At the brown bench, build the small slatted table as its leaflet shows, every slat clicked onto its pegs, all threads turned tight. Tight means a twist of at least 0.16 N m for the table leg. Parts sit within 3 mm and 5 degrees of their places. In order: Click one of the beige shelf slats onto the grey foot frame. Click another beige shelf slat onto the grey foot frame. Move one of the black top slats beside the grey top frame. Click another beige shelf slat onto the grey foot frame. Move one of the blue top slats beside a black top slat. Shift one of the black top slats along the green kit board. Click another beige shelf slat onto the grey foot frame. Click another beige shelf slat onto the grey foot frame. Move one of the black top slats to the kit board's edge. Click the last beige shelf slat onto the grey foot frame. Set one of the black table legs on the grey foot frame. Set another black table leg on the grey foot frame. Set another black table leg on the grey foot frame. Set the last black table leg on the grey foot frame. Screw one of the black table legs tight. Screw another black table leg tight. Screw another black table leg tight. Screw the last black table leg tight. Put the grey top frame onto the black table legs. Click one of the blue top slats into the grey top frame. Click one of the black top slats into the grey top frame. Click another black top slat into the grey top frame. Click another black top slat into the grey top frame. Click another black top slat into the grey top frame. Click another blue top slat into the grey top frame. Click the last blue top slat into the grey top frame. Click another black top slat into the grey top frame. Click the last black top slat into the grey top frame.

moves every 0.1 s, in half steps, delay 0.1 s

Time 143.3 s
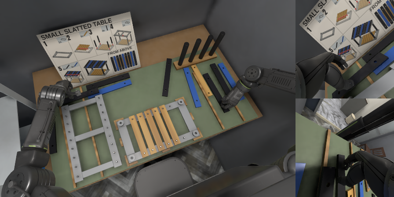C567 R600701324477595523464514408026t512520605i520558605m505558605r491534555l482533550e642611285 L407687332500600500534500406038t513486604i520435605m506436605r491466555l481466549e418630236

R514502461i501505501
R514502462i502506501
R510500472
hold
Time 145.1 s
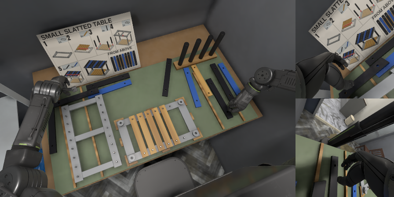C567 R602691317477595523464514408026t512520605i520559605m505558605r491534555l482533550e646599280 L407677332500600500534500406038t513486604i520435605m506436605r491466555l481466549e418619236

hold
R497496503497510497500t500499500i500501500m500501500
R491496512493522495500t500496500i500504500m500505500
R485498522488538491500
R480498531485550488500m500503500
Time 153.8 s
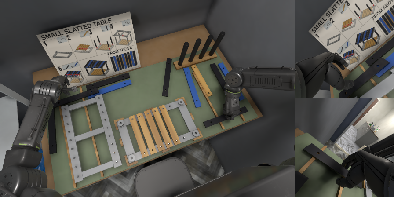C567 R595693311493600502518503402035t512515605i520563606m505562605r492535549l481534544e633602295 L407677332500600500534500406038t513486604i520435605m506436605r491466555l481466549e418620236

R459490619513570535500t500501500r500499504
R458492617517572534500r500499504l500500503
R461494607519568530500r500500502
R464498593518560526500r500500502
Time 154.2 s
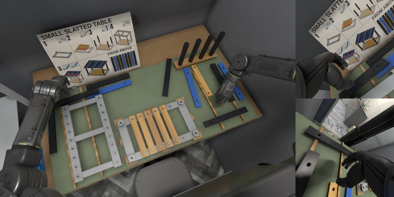C567 R588692331477596515477509403035t512516605i520563605m505563605r492534554l482533548e631603297 L407677332500600500534500406038t513486604i520435605m506436605r491466555l481466549e418620236

R474512567515544518500l500500501
R482522543511528510500
R493522519507514505500
hold
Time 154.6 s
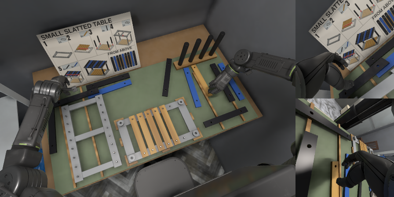C567 R583693343473592528454513412034t512516605i520563605m505563605r492534556l482533550e630607298 L407677332500600500534500406038t513486604i520435605m506436605r491466555l481466549e418620236

hold
hold
hold
R501512496t500504500i500496501m500496500e488504509
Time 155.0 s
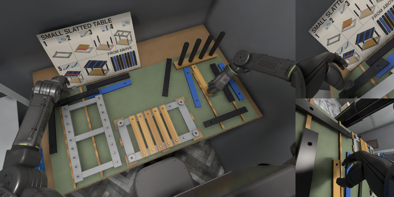C567 R583694344473592529452514413034t512516605i520563605m505563605r492534556l482533550e629608298 L407677332500600500534500406038t513486604i520435605m506436605r491466555l481466549e418620236

R503524497502498501500
R503530497i500499500m500499500
R501528496t501509498i500496499m500496499r500500499
R501522496t500501500i500499500m500499500r499500500
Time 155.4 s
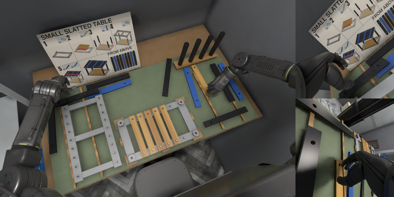C567 R583698344473592529453514413028t513520605i520560606m505560605r492534556l482533550e628609298 L407677332500600500534500406038t513486604i520435605m506436605r491466555l481466549e418619236

R501514498i500499500
R503508499
hold
R506504502t500499500r501500500
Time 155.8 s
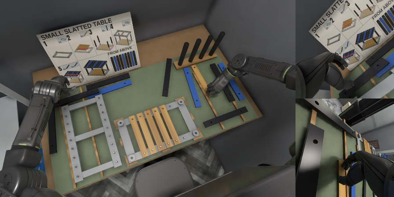C567 R584700343473592529453514413025t513521605i519558605m505559605r491534556l482533550e627611299 L407677332500600500534500406038t513486604i520435605m506436605r491466555l481466549e418619236

R511502504
R521502508
R531504509
R538504512
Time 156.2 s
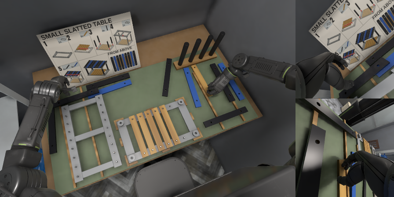C567 R585700344472592529453514413027t513520605i519560605m505559605r492534556l482533550e627611299 L407677332500600500534500406038t513486604i520435605m506436605r491466555l481466549e418619236

R540504512i502498500
R542504513
R538504512i502497500
R531504507
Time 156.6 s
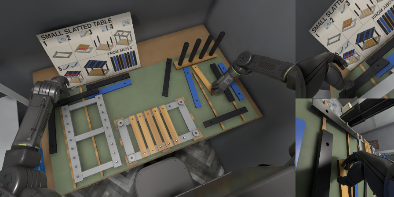C567 R591700346472592529453513413027t513520605i520561605m505559605r492534556l482533550e627612298 L407677332500600500534500406038t513486604i520435605m506436605r491466555l481466549e418619236

hold
Ri501496500
hold
Ri501495499
hold
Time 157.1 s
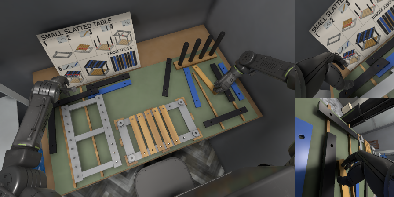C567 R593700347472592529453513413027t513520605i520560606m505559605r492534556l482533550e627612298 L407677332500600500534500406038t513486604i520435605m506436605r491466555l481466549e418619236

R504496501499502497500t500495500i502501499m500505500
R499480504497506497500t500494500i502503500m500506500
R490468511491518495500i501505500
R474464520484534490500i499504500
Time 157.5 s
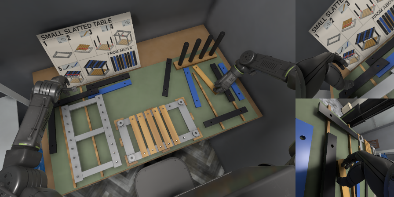C567 R594700347473592529452513413032t513517605i521560605m505562605r492534556l482533550e627612298 L407677332500600500534500406038t513486604i520435605m506436605r491466555l481466549e418619236

R462468529478548486500
R454472534471558485500i499501500
R455478537469558487500
R460482534469554491500
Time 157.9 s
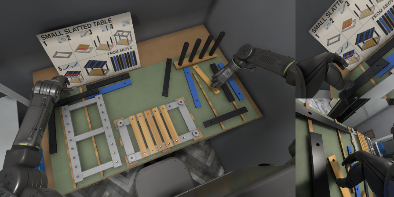C567 R589695352486596523434508425037t512514605i520564605m505564605r492534556l482533550e624610301 L407677332500600500534500406038t513486604i520435605m506436605r491466555l481466549e418619236

R468492529474544495500
R478508520482534498500
R486516510490522498500
R492512504
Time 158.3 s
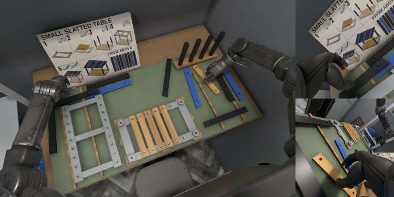C567 R583693357495599510416501446037t512514605i520564605m505564605r492534556l482533550e616612305 L407677332500600500534500406038t513486604i520435605m506436605r491466555l481466549e418619236

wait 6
R499498496
hold
hold
hold
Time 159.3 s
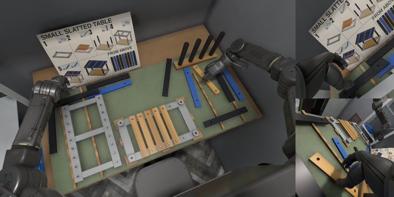C567 R582695357495600508414500450037t512514605i520564605m505564605r492534556l482533550e614614305 L407677332500600500534500406038t513486604i520435605m506436605r491466555l481466549e418619236

R504516495498498499500t500499500i500502500m500501500
R505534493498496499500
R505548493
R502548494500496500500
R501532496
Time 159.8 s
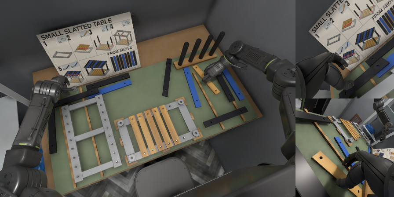C567 R583699357495600507414500448039t512514605i520566605m505565605r492534556l482533550e611617306 L407677332500600500534500406038t513486604i520435605m506436605r491466555l481466549e418619236

hold
hold
hold
hold
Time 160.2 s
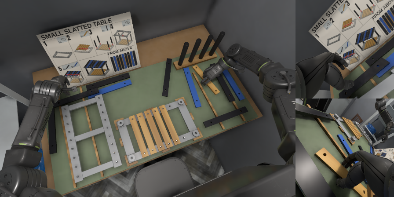C567 R583703357495600507415500447040t512513604i520565605m505565605r492534556l482533550e607621306 L407677332500600500534500406038t513486604i520435605m506436605r491466555l481466549e418619236

Ri500500501
Rt500505500i500495501m500495500
Ri500495500
Rt500505500i500494500m500495500
R501502498t500505500i500493500m500495500
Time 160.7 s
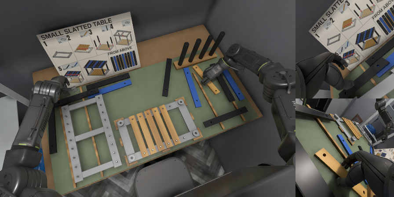C567 R583703357495600507415499447033t512517605i520564606m505561605r492534556l482533550e607621306 L407677332500600500534500406038t513486604i520435605m506436605r491466555l481466549e418619236

Rm500495500
Rt500499500i500492499m500499500
Ri499491499
hold
hold
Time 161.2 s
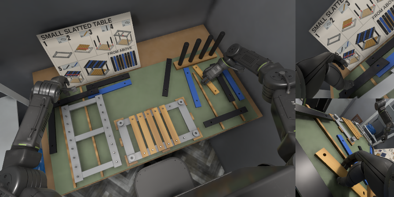C567 R582703357495600507415499447030t512517605i521561606m505559606r492534556l482533550e606621306 L407677332500600500534500406038t513486604i520435605m506436605r491466555l481466549e418619236

Rt500501500i499491499
hold
Ri500490499
Ri500490499
Ri499489499
R507504498t500505499i499492498m500497499
Rt501514497i498489496m500494498r500500498l501500499
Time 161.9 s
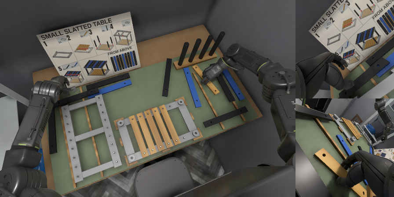C567 R582703357495600507415499447029t513517605i521558607m505559606r492534556l482533550e606621306 L407677332500600500534500406038t513486604i520435605m506436605r491466555l481466549e418619236

Rt502521494i498485495m500491497l501500498
Rt502522493i498484495m500490496r500500497
Rt502521494l500500498
Rr500500498l500500498
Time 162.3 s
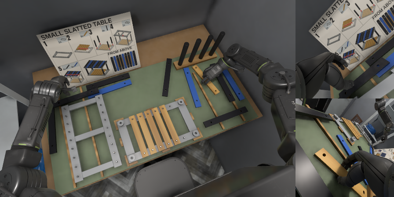C567 R582703357495600507415499448025t513520604i521557606m506558605r492534553l483533548e607621306 L407677332500600500534500406038t513486604i520435605m506436605r491466555l481466549e418619236

Ri497484495r500500498l500500498
Rr500500498l500500498
hold
Rr500500498l500501498
R504500499
R504484499
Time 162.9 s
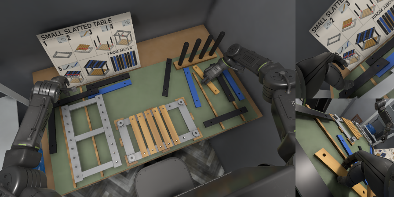C567 R582703357495600507415499447025t513520604i520557606m506557605r492534550l482533545e607621306 L407677332500600500534500406038t513486604i520435605m506436605r491466555l481466549e418619236

R500466494r499501498l500501499
R487452478501502498500e560446494
R470448453500504500500e572438488
R447452423500508500500
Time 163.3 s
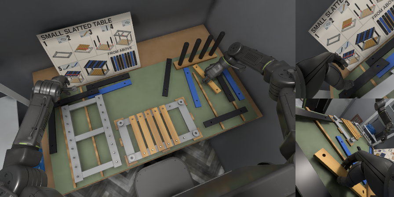C567 R582700356496600507415500448025t512519604i521556606m506557605r492534548l482535543e612617305 L407677332500600500534500406038t513486604i520435605m506436605r491466555l481466549e418619236

R428458399501510503500
R416462385501512503500r500501499
R410466378501512503500
R408470377501512503500e532470482
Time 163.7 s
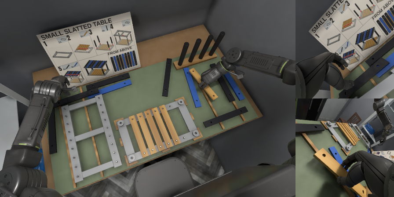C567 R572693343496600508412501452025t512519604i521556606m506557605r491535547l482535543e625607301 L407677332500600500534500406038t513486604i520435605m506436605r491466555l481466549e418619235

R408476377501510504500e515474493
R409482376499510504500
R409490376499512504500
R409496376499512502500e476500519
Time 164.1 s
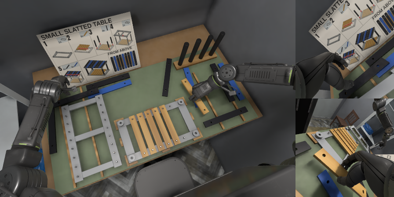C567 R557689323496599509409501458025t512519604i521556606m506557605r491535547l482535543e630602298 L407677332500600500534500406038t513486604i520435605m506436605r491466555l481466549e418619236

R410500378501512503500e469516521
R421502390
R433506408501508504500
R456516439t504522494m499490497r500501500
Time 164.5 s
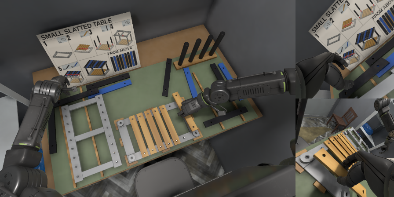C567 R543689303497599510407501464025t512519604i521556606m506557605r491535547l482535543e626603301 L407677332500600500534500406038t513486604i520435605m506436605r491466555l481466549e418619236

R475524463
R489520483
R498512493
hold
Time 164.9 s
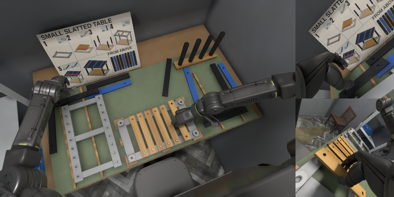C567 R537692296495599510406499466025t513519605i520556606m505556605r492536547l482535543e622608302 L407677332500600500534500406038t513486604i520435605m506436605r491466555l481466549e418619236

hold
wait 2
Rt502522493i498486496m499492497
hold
R501500498
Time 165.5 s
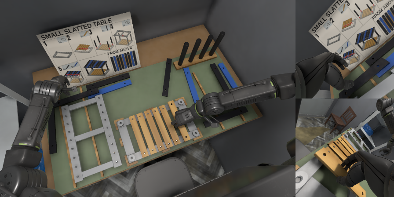C567 R537693296495599510406499466025t513519605i521556606m505556605r492536547l482535543e622609302 L407677332500600500534500406038t513486604i520435605m506436605r491466555l481466549e418619236

hold
hold
R498506499
R498512499
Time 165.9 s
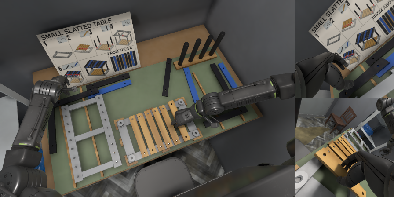C567 R537693296495599510406499466025t513519604i521556606m505556605r492536547l482535543e622609302 L407677332500600500534500406038t513486604i520435605m506436605r491466555l481466549e418619236

R498518499502498501500
R498518499
R498514499
R501512498
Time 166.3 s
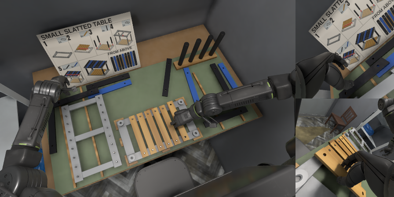C567 R536696296495599511406499465025t513519604i521556606m505556605r492536547l482535543e621610303 L407677332500600500534500406038t513486604i520435605m506436605r491466555l481466549e418619236

R503510499499500504500
R503510497497500509500t501522494
R504508495494498517500
R505506498493500519500e493486508
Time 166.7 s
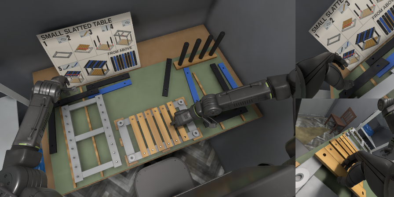C567 R536698296492599509406496465025t512519604i521556606m505556605r492536547l482535543e621611303 L407677332500600500534500406038t513486604i520435605m506436605r491466555l481466549e418619236

R504504501
R502502501499502508500
R500500500
hold
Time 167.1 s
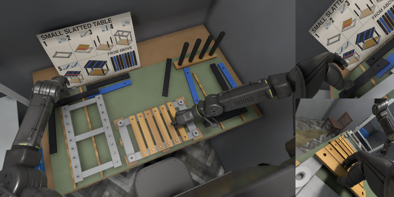C567 R537698296485599507407488465025t512519605i521556606m504556605r492536547l482535543e620609304 L407677332500600500534500406038t513486604i520435605m506436605r491466555l481466549e418620236

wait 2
R501500498t501512497i499493498m500496498
Rt499500500i500499500m500499500
Rt500499500i500501500m500501500e504508495
R501498498t500499500i500501500m500501500
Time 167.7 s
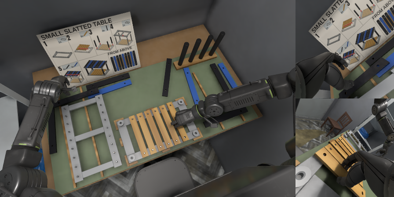C567 R537698296484598507407488465026t513518605i521557606m505557605r492536547l482535543e620609304 L407677332500600500534500406038t513486604i520435605m506436605r491466555l481466549e418620236

R501492496498500495500t500498500i500502500m500502500e506508494
R499486497497500490500t500498500i500502500m500503500e503504497
R500482500497500484500t500496500i499508499m500506500r500499503l500499502e500500500
R501482503497502478500t500498500i499506499m500504500l501498503e496494505
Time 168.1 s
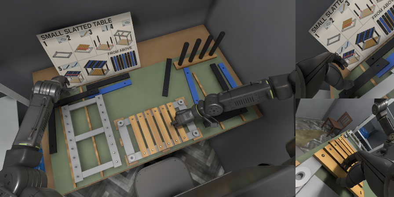C567 R537698296486599506407489465031t513516605i521559606m505559605r492536547l482535543e621610303 L407677332500600500534500406038t513486604i520435605m506436605r491466555l481466549e418620236

R509486512498502476500i499503499r500498506l500499504
R514492520497500473500t500501500r500500503
R518500526496500475500r500500503l500500501
R519506524496500475500m501500500l500500501
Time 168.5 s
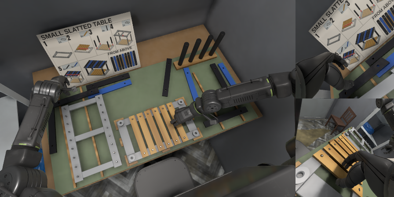C567 R538695298499600505406501466037t513514605i520564605m505563605r492534552l482534547e620609304 L407677332500600500534500406038t513486604i520435605m506436605r491466555l481466549e418619236

R515510518r500500502l500500501
R509512510l500500501
R506516502l500500501
R503520499r500499501
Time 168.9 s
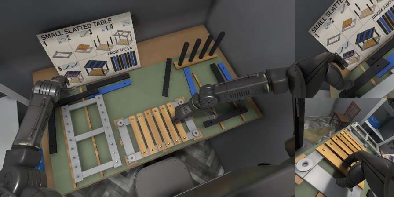C567 R541697302510599503407510466037t513515605i520564605m506563605r492535554l481533548e618608305 L407677332500600500534500406038t513486604i520435605m506436605r491466555l481466549e418619236

R503522499l501500501
R504524499m500502501
R506524500
hold
